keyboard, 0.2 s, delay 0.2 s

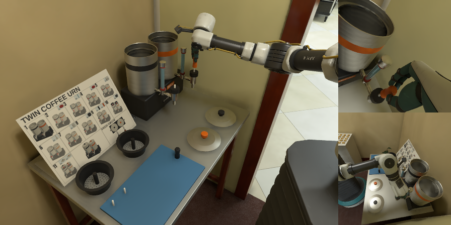R 126 559 1079, 0 100 0, 1 0 100, 16, tips 15 30 125, 24 61 126, 6 60 126, -10 43 56, -22 42 51. Base. Camera 833, 0 64 77, 100 -1 0

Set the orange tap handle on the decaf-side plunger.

> f7 x15 thumb -1 -4 1 index 1 2 0 middle 0 2 0
